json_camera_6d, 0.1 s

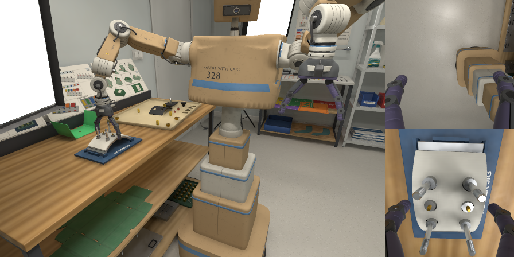R -395 26 1034, 2 92 38, 89 16 -42, 119, tips 0 -68 146, 0 67 147. L 329 -45 621, 2 92 38, -90 -15 40, 126, tips 0 75 146, 0 -74 147. Base. Camera 485, -2 -93 -38
{"right": {"position": [-0.395, 0.026, 1.034], "rotation": [0.447, -0.348, 0.824, 0.894, 0.156, -0.419], "gripper": 0.119, "thumb": [0.000, -0.068, 0.146], "index": [0.000, 0.067, 0.147]}, "left": {"position": [0.329, -0.045, 0.621], "rotation": [-0.431, 0.351, -0.831, -0.902, -0.150, 0.405], "gripper": 0.126, "thumb": [0.000, 0.075, 0.146], "index": [0.000, -0.074, 0.147]}, "base": [0.000, 0.000, 0.000]}

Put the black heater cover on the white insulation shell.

{"right": {"position": [-0.396, -0.001, 1.024], "rotation": [0.447, -0.348, 0.824, 0.894, 0.156, -0.419], "gripper": 0.118, "thumb": [0.000, -0.068, 0.146], "index": [0.000, 0.067, 0.147]}, "left": {"position": [0.329, -0.045, 0.621], "rotation": [-0.431, 0.351, -0.831, -0.902, -0.149, 0.405], "gripper": 0.126, "thumb": [0.000, 0.075, 0.146], "index": [0.000, -0.074, 0.147]}, "base": [0.000, 0.000, 0.000]}
